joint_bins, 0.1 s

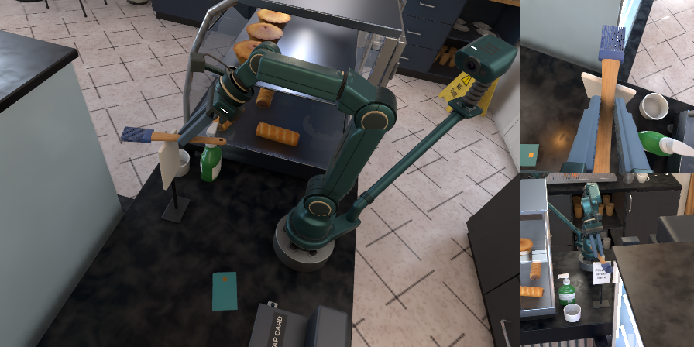R joints -43 -12 101 13 55 158, 222 209 1177, 31 53 -79, 87 -49 0, 16. Camera -254 378 1620, 53 -42 -74, -51 -85 12

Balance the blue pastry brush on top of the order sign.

128 128 128 128 128 128 45
